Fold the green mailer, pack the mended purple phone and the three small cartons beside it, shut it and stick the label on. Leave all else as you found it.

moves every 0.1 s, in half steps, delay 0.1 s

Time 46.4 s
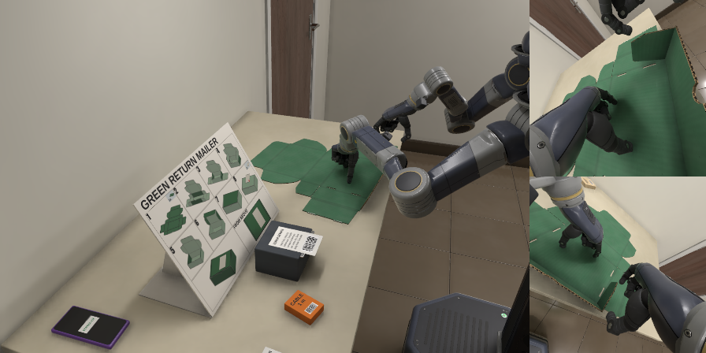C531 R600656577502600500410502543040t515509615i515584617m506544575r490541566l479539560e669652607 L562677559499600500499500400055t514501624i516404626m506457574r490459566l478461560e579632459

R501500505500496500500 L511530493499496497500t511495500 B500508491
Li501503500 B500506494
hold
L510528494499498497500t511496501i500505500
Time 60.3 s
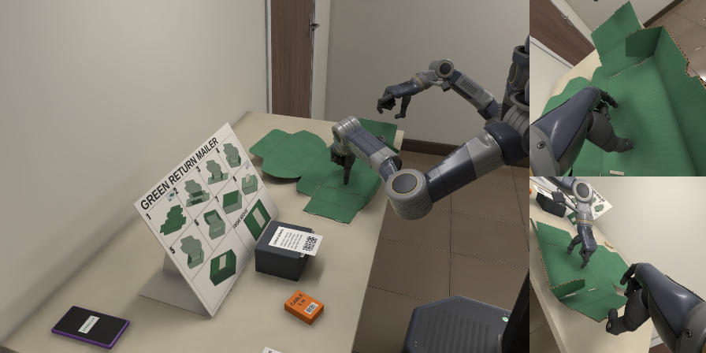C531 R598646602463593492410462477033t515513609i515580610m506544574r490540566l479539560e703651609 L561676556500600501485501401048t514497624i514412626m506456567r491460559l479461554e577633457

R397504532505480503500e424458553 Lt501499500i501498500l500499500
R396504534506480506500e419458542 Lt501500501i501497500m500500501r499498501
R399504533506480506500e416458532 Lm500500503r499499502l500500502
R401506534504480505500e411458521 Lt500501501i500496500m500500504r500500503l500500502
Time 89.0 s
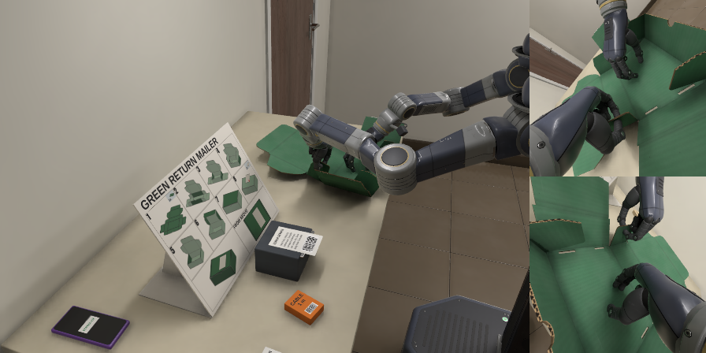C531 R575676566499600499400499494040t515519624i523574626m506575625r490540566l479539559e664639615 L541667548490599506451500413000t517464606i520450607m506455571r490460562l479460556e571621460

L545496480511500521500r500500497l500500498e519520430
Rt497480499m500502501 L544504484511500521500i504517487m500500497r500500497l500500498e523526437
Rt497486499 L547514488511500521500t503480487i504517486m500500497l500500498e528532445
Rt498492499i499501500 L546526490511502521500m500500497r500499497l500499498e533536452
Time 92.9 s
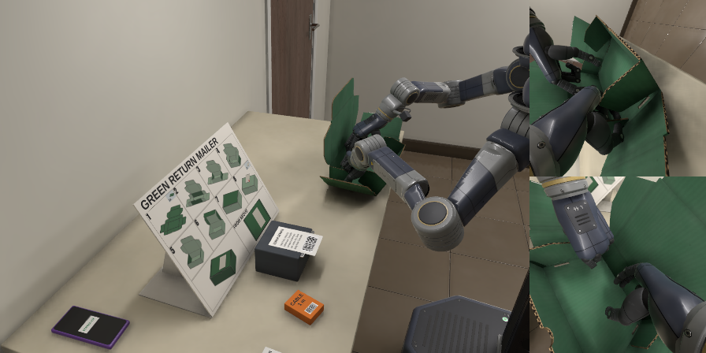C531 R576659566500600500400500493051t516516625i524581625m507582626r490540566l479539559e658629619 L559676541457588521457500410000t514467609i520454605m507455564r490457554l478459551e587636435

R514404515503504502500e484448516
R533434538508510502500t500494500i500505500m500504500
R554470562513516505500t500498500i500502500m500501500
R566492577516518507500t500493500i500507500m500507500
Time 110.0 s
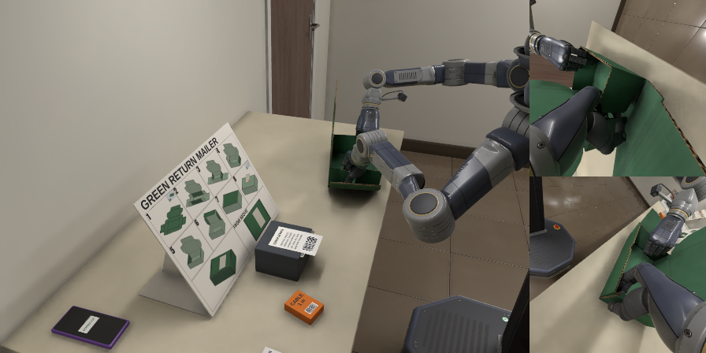C531 R586673593496599510480509402009t515528625i522552622m506553621r490543553l478541551e665616627 L559677542455589512458491410000t518468609i520452606m506453563r489456555l477459550e583634439

R502534501m500500501
R503534502t501523493
R503534502i500500499
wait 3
R503518502t502526492i500499500m500499499 Lt501487494i501506496r500501501l501500501
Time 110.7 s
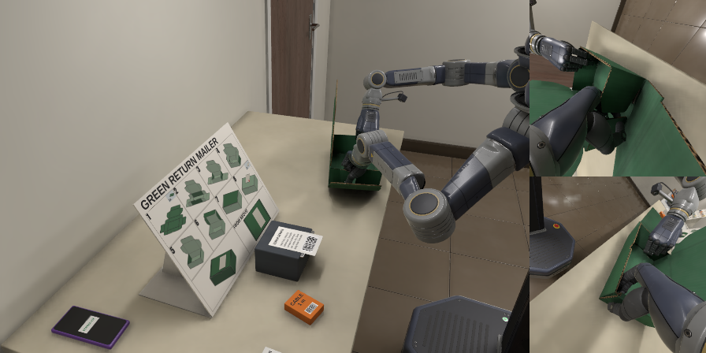C531 R586673593495599511480510402010t515528625i522552622m506553622r490543552l478541550e664617627 L559677542455588512458491410000t518468609i520452606m506453563r489456555l477459550e583634439

R503506502t502529490i500497499m500498498 Lt501483491i502509493m500502500
R502506501 Li502510493
Lt501482490i502510492
Ri499497499 L502512501m500501500
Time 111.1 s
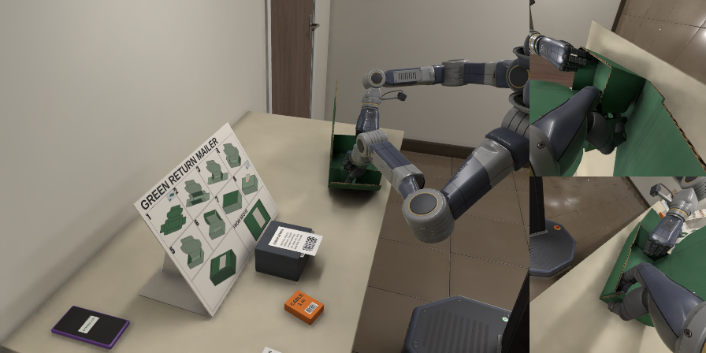C531 R586672593496599510480509402008t515529625i523552622m506552621r490543554l478541551e664617627 L559677542455588512458491410000t518468609i520453606m506454563r490457555l478459551e583634439

L501514503t501486493i502507494
Lt500495498i500503498
L502514501t500501500i500499500m500500501r500500501
R500508500 Lt500502500i500498501m500500501r500500501
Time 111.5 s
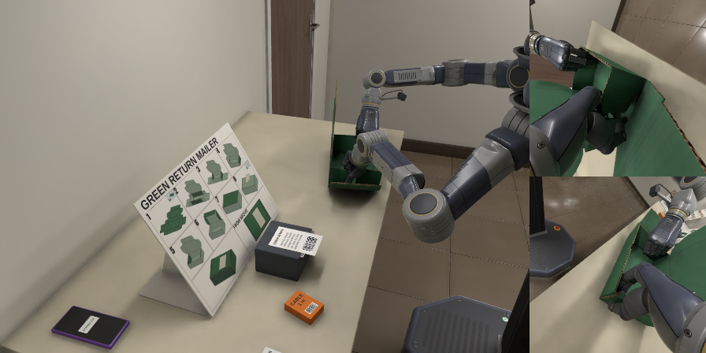C531 R586672593496599510480509402008t515529625i522552623m506552621r490543554l478541551e665617627 L559677543455588512458491410001t518469609i520453606m506454563r489456556l478459551e583634439

Rm500499500 Lt500504500i499496502m500501500r501500500
Lt500505500i499496501m500500499r500500499
Lt499510499i498484501m500502504r500502503l500501501
R503508499m500498499 Lt497517499i497478500m500501504r500501504l501502505
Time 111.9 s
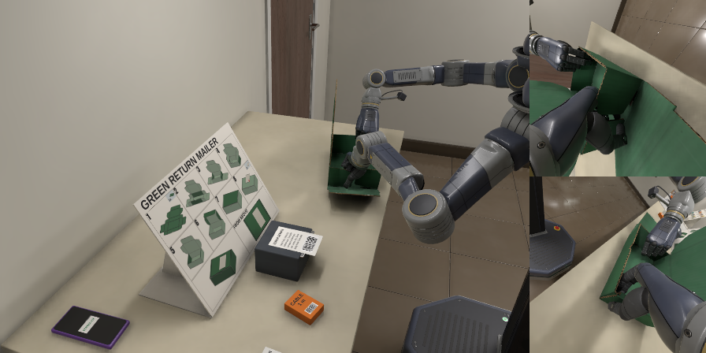C531 R586672593496599510480509402008t515529625i522552623m506553622r490543554l478541551e665617627 L560679543456589512457491410009t517474608i519445607m506454564r490457556l478459551e583635439

Rt503528490i499496498 Lt497520499i498480500m500501505r500502504l501501504
Lt498516500i499488500m500500506r500503504
L501498498r500502504l500500502
L507480497501494498500t502504499m500501505r500502503
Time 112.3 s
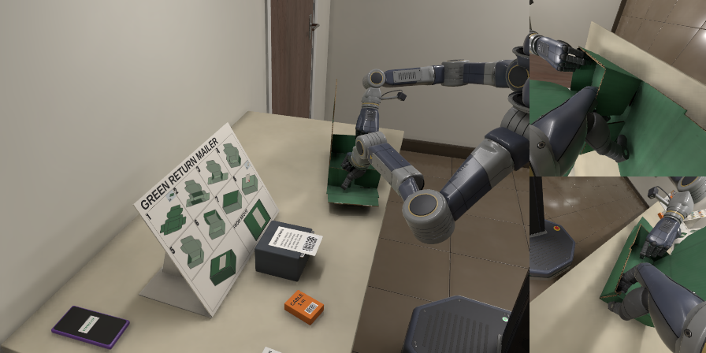C531 R586672593496599510480509402008t515529625i522552623m506553622r490543554l478541551e665617627 L560679543456589512457491410037t514492608i517425607m506456571r490460562l478460555e583635439

L515460495503486495500t502500500r500500502l500500502
L528460491505478491500t503498500r500500502
Rt503526490 L539472486506470490500t501495500l501500502
L543480486506466490500t501494500
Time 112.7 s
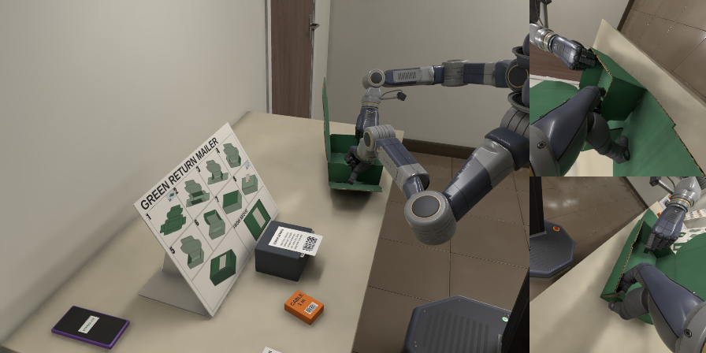C531 R586672593497600509480508402006t515531625i522552622m506553622r490543554l478541551e665617627 L564672541459591509469495405037t515492609i517424607m506457575r490460565l478460558e584635438

L540482487506468490500t501494500r500499501
L526488492504480493500t500496500
Ri500497499
hold
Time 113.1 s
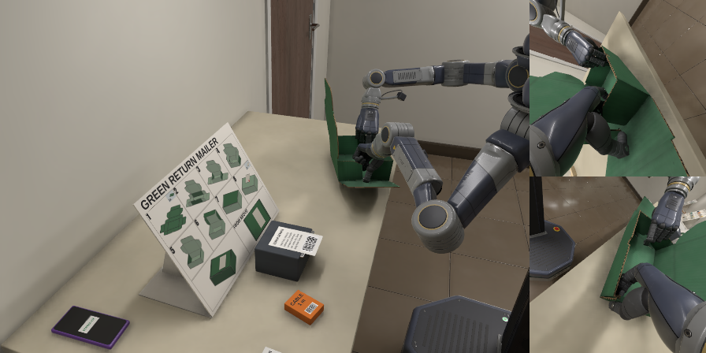C531 R586672593497600509480508402006t514531625i522551622m506553622r490543554l478541551e665617627 L570669539463593505487500401030t515486609i517424607m506457575r490460566l479460559e588639436

Lt501496498i500504500
Rt505526490 L501500498t501495498i500505500
Li500505500
Lt501495499i501505500
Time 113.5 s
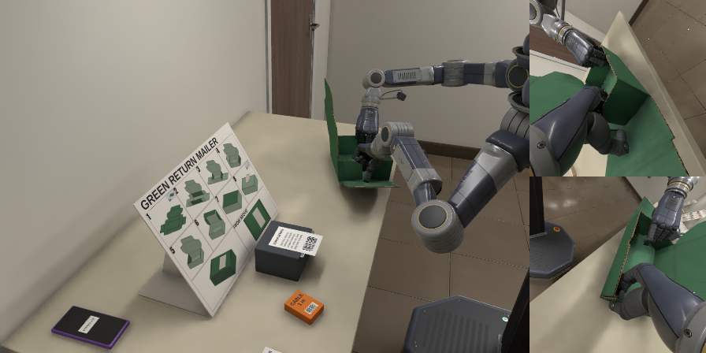C531 R586672593497600509480508402006t514531625i522551622m506553622r490543554l478541551e665617627 L570669538463593505487500401024t516481607i517429607m506457575r490460566l479460559e588639436

Li501505500
Lt501497500i501505500
Lt500498500i500505500
Lt500496500i500505500
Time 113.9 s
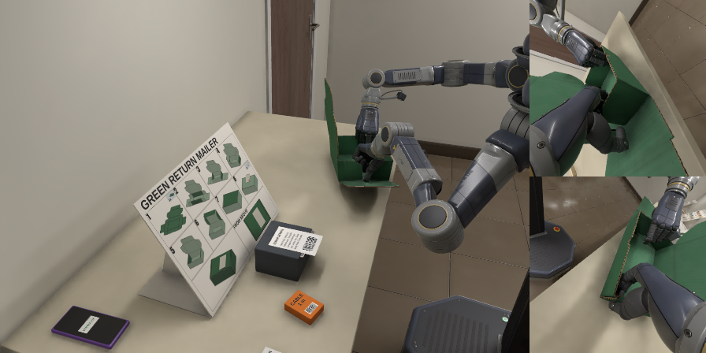C531 R586672593497600509480508402006t514531625i522551622m506553622r490543554l478541551e665617627 L570669538463593505487500401017t517478606i518434608m506457575r490460566l479460559e588639436

Lt500496500i500505500
Lt501495500i501505500
Lt501499500i501505500
Lt501501500i501505500
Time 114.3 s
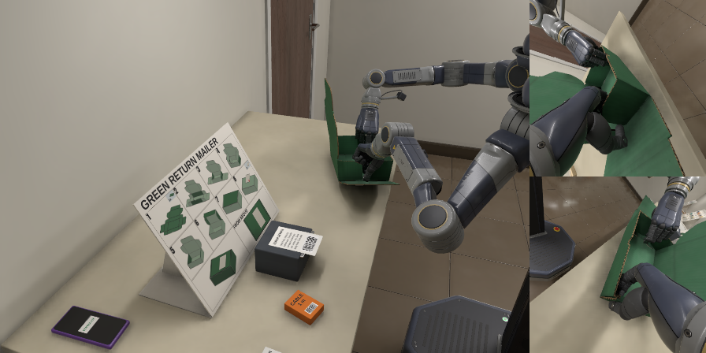C531 R586672593497600509480508402006t514531625i522551622m506553622r490543554l478541551e665617627 L570669538463593505487500401010t517473607i519441608m506456574r490460566l479460559e588639436

Li500505500
Rt506526490 Lt500501500i500505500
Li500505500
Lt501496499i501502499m500500499
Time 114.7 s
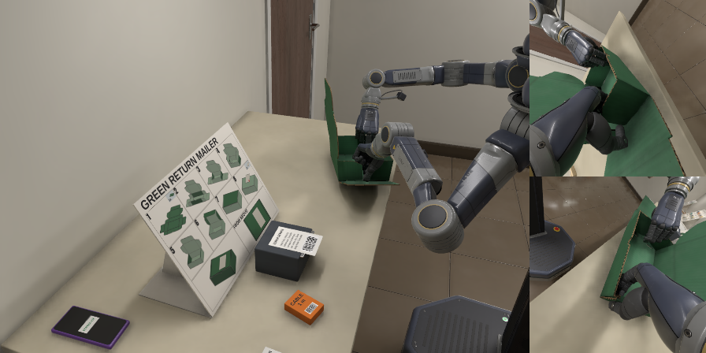C531 R586672593497600509480508402006t515531625i522551622m506553622r490543554l478541551e665617627 L570669539463593505487500401008t517475607i519447608m506457574r490460566l479460559e588639436

Lt501491497i501504496m500500497r500500497l500500498
Lt502487495i502508493
Lt502489495i502508494m500500497r500500497l501500497
Lt502489496i502509497m500500497r500500497
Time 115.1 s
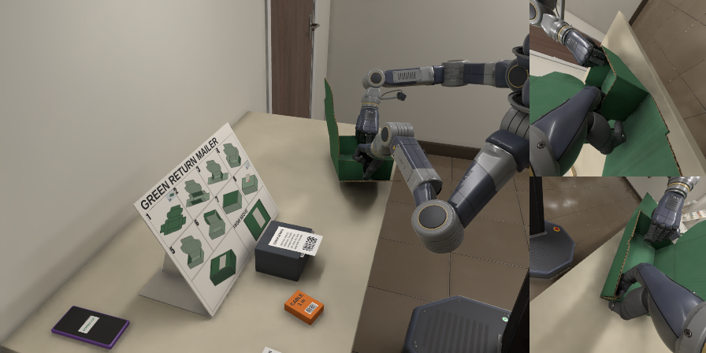C531 R586672593497600509480508402006t515531625i522551622m506554622r490543554l478541551e665617627 L570669538463593505487500401000t517466604i520453603m506456572r490460563l479460557e588639436

Lt501490497m500500497l501499498
Lt501489496i502510495m500500497r500500497l500500498
Lt501488495i502511493m500500497l500500498
Lm500500497r500500497l500500498
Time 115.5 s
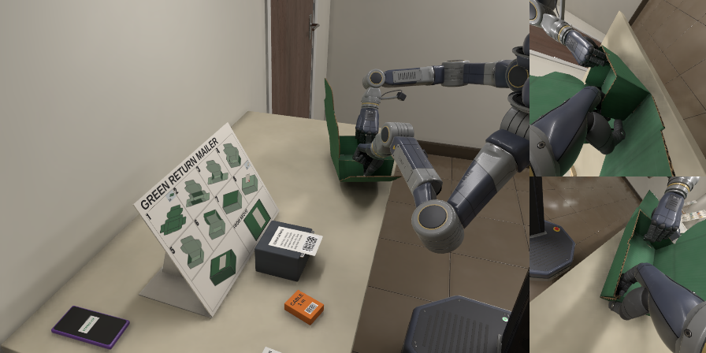C531 R586672593496600509480508402006t515531625i522551622m506554622r490543554l478541551e665617627 L570669538463593505487500401000t518464605i520454606m506456569r490460561l479460555e588639436

Rt506526490 Lt501487494m500500497l500499498
Lm500500497r500499497l500499498
Lm500500497
L504500500t502485492i503512490m500499498l500499499
L510500499501496503500t503480487i504516485r499499499e500500500
L518502497499492502500t503479487i504517485m500499499r499499499
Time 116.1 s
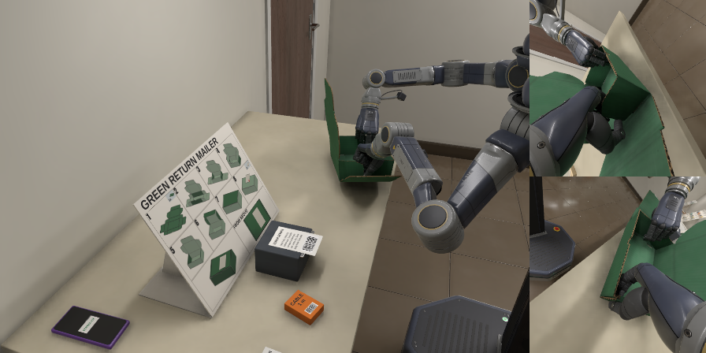C531 R586672593496600509481508402006t515531625i522551622m506554622r490543554l478541551e665617627 L571669538463593505488500401000t518463605i520454606m506456564r490459557l478458552e588639436

Rt507526490 L521502496500490500500m500499499l500500499
L523502497500490500500i504517484r500499499
Rt507527490m499497499 L523502497500490500500t503479486
L523504497500490500500
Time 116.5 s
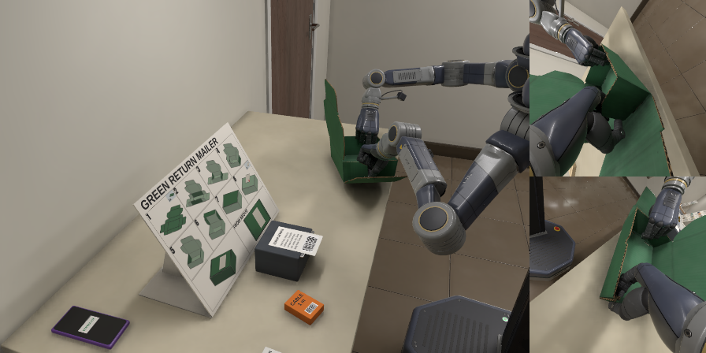C531 R586672593496600509481508402007t515530625i522550622m506554622r490543554l478541551e665617627 L574669537463593501495500400000t518462606i520454607m506455563r490457556l478458551e590642436

L520504498500492500500
Ri500499500 L517506499502494501500
L510512499500496500500
R501508498496504495500t508529489 L503516499
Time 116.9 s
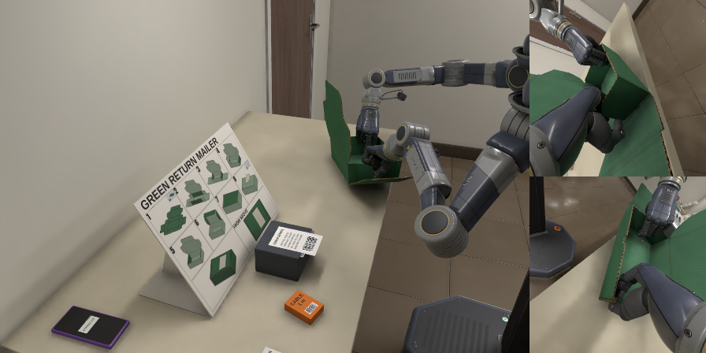C531 R586672593496599509482508402008t514529625i522549622m505553622r490543554l478541551e665617627 L577670537463593500501500400000t518462606i520454607m506455563r490457556l478458551e592644437

Rm500498499 L500512500
hold
hold
Rt508534487i499498499m500496499 L502474501
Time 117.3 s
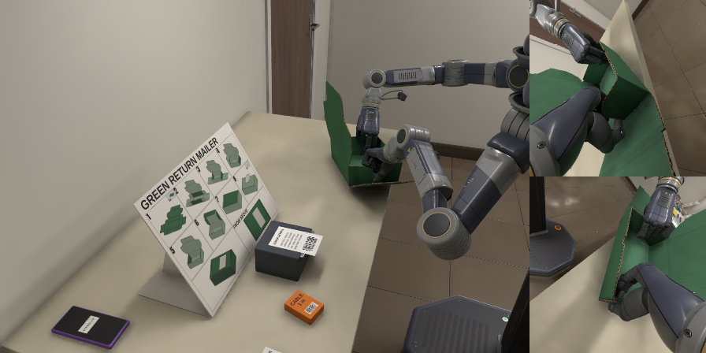C531 R586672593495599510482509402008t514528625i522549622m506553622r490543554l478541551e665617627 L577671536463593499501500400000t518462606i520454607m506455563r490457556l478458551e592644436

Rt509538484i499496498m500494498 L502442501t502484490i503512489m500500502r500501502l500501501
Ri499495497m500493496 L503418502t501497497i500495497m500501503r500504504l501502505
Rm499491495 L503410502t499513501i497478501m500501509r500502508l501502508e453454523
R504506493500510496500t507534485i499494497m499490495 L497442501502504501500t498520501i496475501m500501505r500501507e471464510
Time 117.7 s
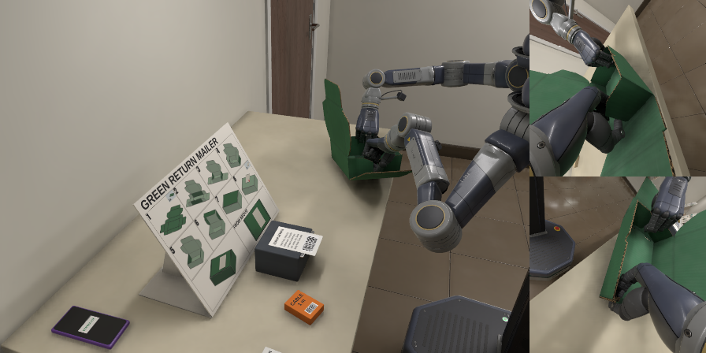C531 R586672593496600508481507402006t515532624i522550622m506555623r490543554l478541551e665617627 L577658537463593499501500400000t517461605i520450606m506456566r490460559l478460554e585637440

R505504491503518495500 L490482501502510501500t498520502i497479502m500500503
R507502492504520493500t507533485 L485502502500512500500t499513500i498489500m500500504r500500502l500500502
R508502495505518496500t506531486i499491496e509492505 L482506503499510502500t501505500
R508502495505518496500e509490505 L485506502500512500500t501500500r500500501
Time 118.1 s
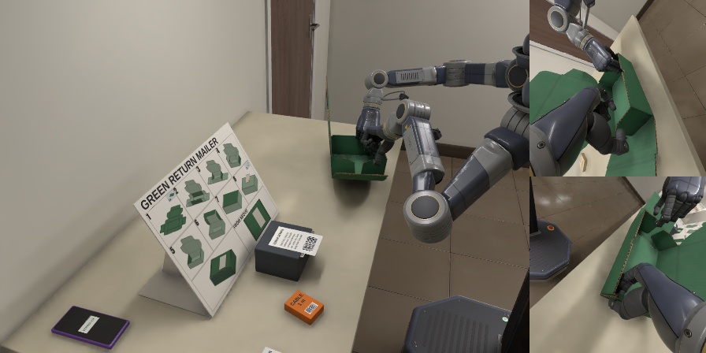C531 R587672592498599511471509405004t517534624i522552623m506554623r490543554l478541551e668617628 L574654537463593502494500400028t515484607i516425608m506456572r490460565l479461559e584635439

R508500495505518496500 L487506502500512500500
R506500494504516498500 L485506502502512501500t500498500
R506502494504516498500 L485506502500512500500
R505502496504518498500 L485506502500512500500
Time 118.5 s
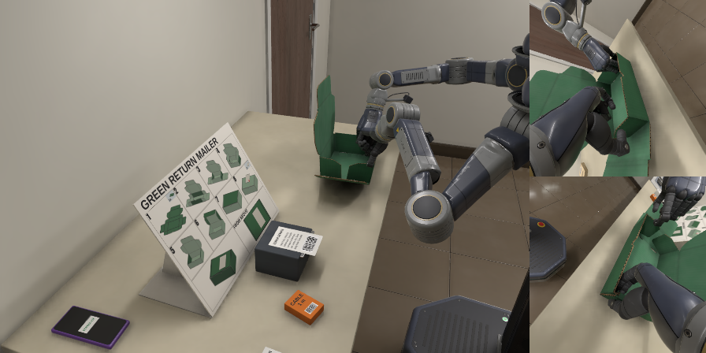C531 R588672591499599514461513409004t518534624i523552623m506554623r490543554l478541551e669615629 L571655538463593505486500401027t516483607i516424608m506456574r490460566l478461560e584635438

R505500496502516497500 L486506503500512500500
R508500495501516498500t503530487i497489495 L487506502500510500500
R508502495503516499500t502527488i497490495m500493496 L486506501500510500500
R506502494504516498500t502524491i498492496m500495497e502490504 L485504502502512501500
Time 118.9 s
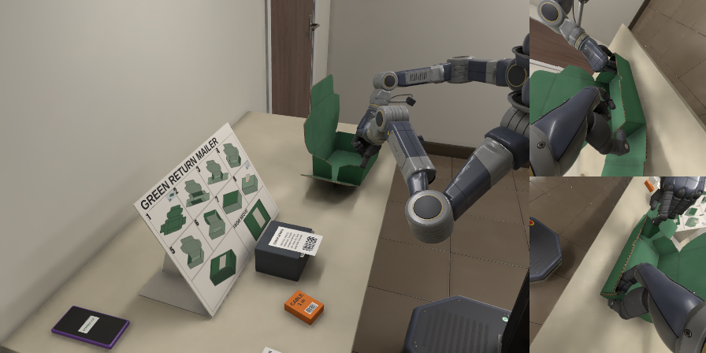C531 R589672591502598517449516416004t518534624i522553623m506554623r490543554l478541551e671614630 L567657539464593509476500403027t516482607i516424608m506456574r490460566l478461560e584634438

R506502494504516498500t501525490i499490496m500494497e498486503 L486504503502512501500
R506502494504516500500t501528488i499488495m499493496 L486506503500512500500
R505502496504514500500t501529487i498487494m499492496 L487506502500512500500
R504502498502508501500 L493502500
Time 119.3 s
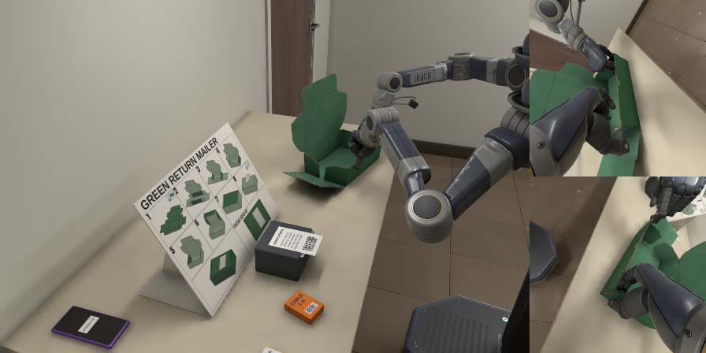C531 R590673590505598520440519422004t518534624i523553623m506553622r490543554l478541551e672612631 L564658540465593512469500405027t516482607i516424608m506456574r490460566l478461560e583634438

R504502498500504500500 L498500499
hold
hold
hold
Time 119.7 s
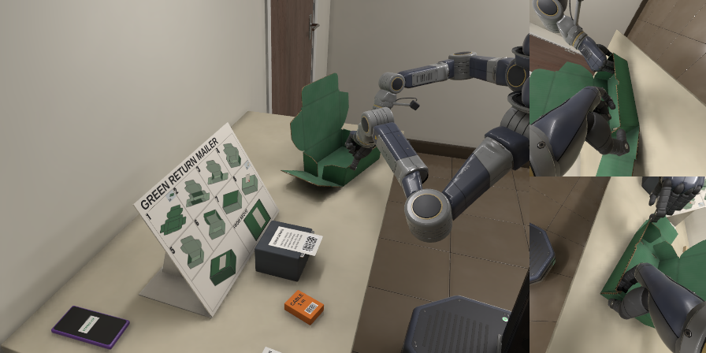C531 R590673590506598521437520425004t518534624i522553623m505553622r489543554l478541551e672611631 L563659540465593513466500406027t516482607i516424608m506456574r490460566l478461560e583634438

Rt500528488
L504500498
hold
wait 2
R503502499500492500500
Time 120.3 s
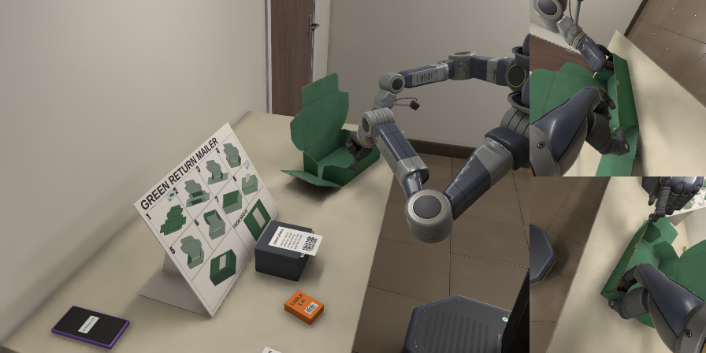C531 R590673590506598521437520425004t517534624i522553623m505553622r489543554l478541551e672611631 L563659540465593513466500406027t516482607i516424608m506456574r490460566l478461560e583634438

R503502499500486500500
R503502499500484500500
R503500499500482500500t499528488m500493496
R503500499500482500500
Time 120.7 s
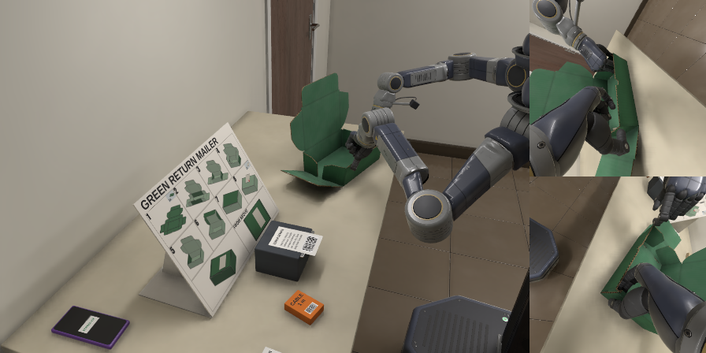C531 R590673590504598521444520419003t518535624i522553623m505552622r490543555l478541551e671612630 L563659540465593513466500406027t516482607i516424608m506456574r490460566l478461560e583634438

R503502499500482500500t498527488i499486493 L503498499
R504502498500482500500
R504500498500482500500
R503500499500484500500t497528487i496488494e492498498
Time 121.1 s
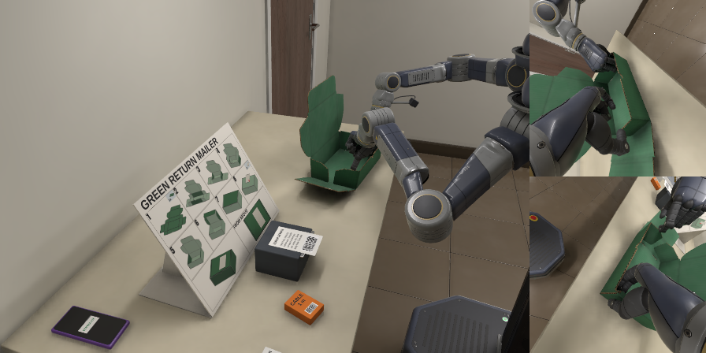C531 R590673590501598521456520412003t518534624i525552622m506552622r490543555l478541551e670613630 L563659540465593513466500406027t516482607i516424608m506456574r490460566l478461560e583634438

R501500498500484500500
hold
R501500498500496500500
hold
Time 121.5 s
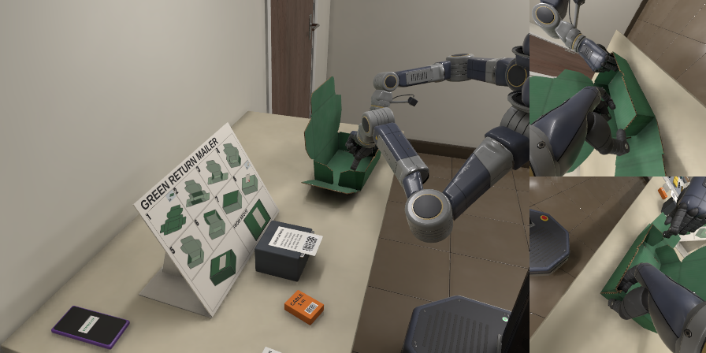C531 R590673590500598521463520409003t518534624i523553623m506552622r490543555l478541551e669613630 L563659540465593513466500406027t516482607i516424608m506456574r490460566l478461560e583634438

hold
R503504499t495522491i498492497m500497498 L485514494500494500500t500498499i500502499
R503506499t494518493i499494497m500499499 L469530489500488500500t500496499i500504499m500500498r500500498l500500498
Rt494515495i499495498m500500499 L476542490500490500500t500499500i500501500m500501500r501500500l501500500e512514495
R501506498t494513496i500496499m500501501 L489546496t500497500i500503500m500500499r500500499l501500499
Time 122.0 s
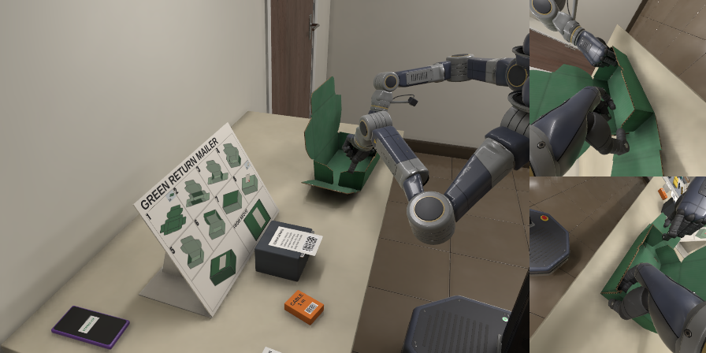C531 R590673590499598522463520409004t517534624i523553623m506553622r489543555l478541551e669613630 L559663539465593511471500404023t516480606i517427607m506456573r490460565l478461559e585636437

Rt494512496m500501501 L497530498t500501500i500501500m500500501r500500501l500500501
Rt495512496i499494498m500501501 L501510498t500498499i500504499m500500499r499500499l500500499
R500506500t496510497i499495498 Lt501501500i500499500m500500501r500500501l500500501
Lt500498500i500503501
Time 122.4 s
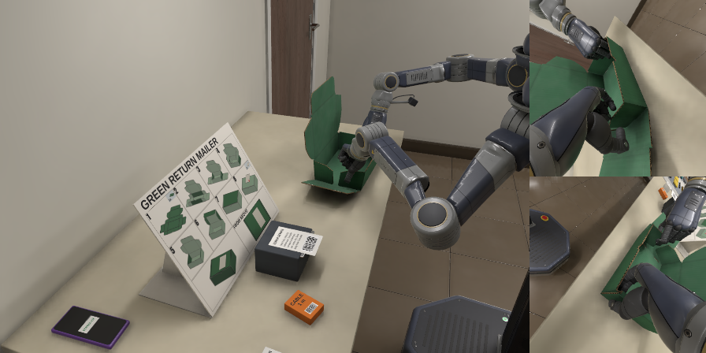C531 R590673589500598522463520409005t516533624i523553623m506554623r489543555l478541551e669613630 L558669538464593511472500404022t516479606i517428607m506457573r490460565l479461559e587638436

Ri499496498m500501500 Lt501496500i501504501
Rt496510497
Lt501496500i501505500
Li500505500
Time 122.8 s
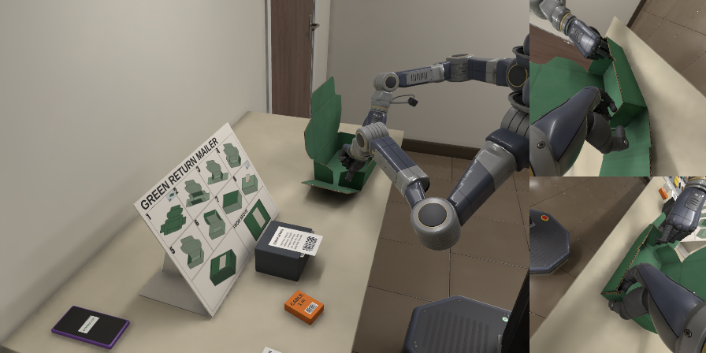C531 R590673589500598522463520409006t516533624i522553622m506555623r490543555l478541551e669613629 L558669538464593511472500404016t517476606i518432608m506457574r490460566l479461560e587638436

Rt497509497 Lt500498500i500505500
Lt500497500i500505500
Ri500497499 Lt500497500i500505500
Lt500496500i500505500
